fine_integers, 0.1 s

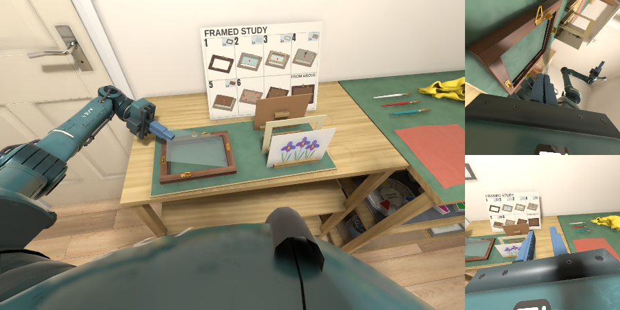R 423 -291 380, 91 27 -31, 34 -92 20, 30. L 470 292 87, -23 -92 -32, 15 -36 92, 1. Base. Head 13 51. Camera 104 17 517, 61 14 -78, 22 -97 0
42274,-29114,37971,-24336,-6275,-18152,3035,46992,29162,8710,19121,-129,-3205,128,0,0,0,2263,8884

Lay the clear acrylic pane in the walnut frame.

42235,-29121,37996,-24333,-6279,-18160,3041,47088,29186,8506,19089,-87,-3220,1,-14,-6,1,2255,8880
